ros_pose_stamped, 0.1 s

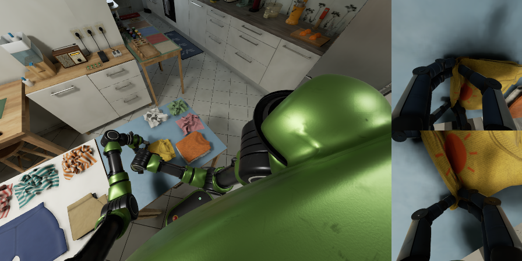R 441 50 841, 10 -24 -97, -43 -89 17, 2, tips 0 -10 143, 12 10 145, -12 8 144. L 569 35 840, -7 -13 -99, -9 -99 13, 3, tips 0 10 143, 12 -10 145, -12 -11 145. Base. Camera 89 -39 1637, 43 -31 -85, -58 -82 0
right_pose: {position: {x: 0.4415, y: 0.0505, z: 0.8406}, orientation: {x: 0.969, y: -0.212, z: 0.076, w: 0.107}}
right_gripper: {position: 0.0025}
right_thumb: {thumb_x: 0.0000, thumb_y: -0.0105, thumb_z: 0.1428}
right_index: {index_x: 0.0115, index_y: 0.0101, index_z: 0.1451}
right_middle: {middle_x: -0.0115, middle_y: 0.0082, middle_z: 0.1439}
left_pose: {position: {x: 0.5685, y: 0.0354, z: 0.8405}, orientation: {x: 0.996, y: -0.048, z: -0.034, w: 0.065}}
left_gripper: {position: 0.0033}
left_thumb: {thumb_x: 0.0000, thumb_y: 0.0098, thumb_z: 0.1427}
left_index: {index_x: 0.0115, index_y: -0.0100, index_z: 0.1452}
left_middle: {middle_x: -0.0115, middle_y: -0.0113, middle_z: 0.1454}
base: {forward: 0.0000, left: 0.0000, turn_left: 0.000}

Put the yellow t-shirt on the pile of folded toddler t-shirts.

right_pose: {position: {x: 0.4400, y: 0.0473, z: 0.8370}, orientation: {x: 0.968, y: -0.212, z: 0.076, w: 0.108}}
right_gripper: {position: 0.0000}
right_thumb: {thumb_x: 0.0000, thumb_y: -0.0051, thumb_z: 0.1407}
right_index: {index_x: 0.0115, index_y: 0.0063, index_z: 0.1437}
right_middle: {middle_x: -0.0115, middle_y: 0.0038, middle_z: 0.1430}
left_pose: {position: {x: 0.5686, y: 0.0338, z: 0.8394}, orientation: {x: 0.996, y: -0.048, z: -0.034, w: 0.064}}
left_gripper: {position: 0.0000}
left_thumb: {thumb_x: 0.0000, thumb_y: 0.0047, thumb_z: 0.1409}
left_index: {index_x: 0.0115, index_y: -0.0047, index_z: 0.1434}
left_middle: {middle_x: -0.0115, middle_y: -0.0059, middle_z: 0.1436}
